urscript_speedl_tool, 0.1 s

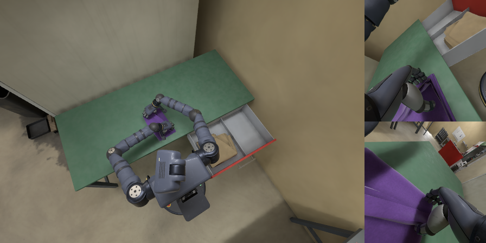R -251 1316 603, -9 99 9, -82 -2 -57, 68, tips 15 5 124, 21 88 125, 4 88 125, -12 89 121, -27 91 109. L -99 1314 460, -2 100 -1, -81 -3 -58, 60, tips 15 -10 125, 21 -85 126, 4 -85 126, -13 -85 122, -28 -85 110. Base. Camera 2183, 1 92 38, 100 -1 0

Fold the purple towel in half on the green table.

speedl(in_tool([0.000, 0.000, 0.000, 0.00, 0.00, 0.00]), a=5) # right
rq_move(73) # right
set_thumb([0.000, 0.000, 0.000]) # right
set_index([0.000, 0.000, 0.000]) # right
set_middle([0.000, 0.000, 0.000]) # right
set_ring([0.000, 0.000, 0.000]) # right
set_little([0.000, 0.000, 0.000]) # right
speedl(in_tool([-0.005, -0.014, 0.004, -0.10, -0.02, 0.00]), a=5) # left
rq_move(113) # left
set_thumb([0.000, 0.000, 0.000]) # left
set_index([0.000, 0.017, 0.000]) # left
set_middle([0.000, 0.018, 0.000]) # left
set_ring([0.000, 0.013, 0.000]) # left
set_little([-0.001, 0.020, 0.003]) # left
set_base([0.000, 0.000, 0.00])
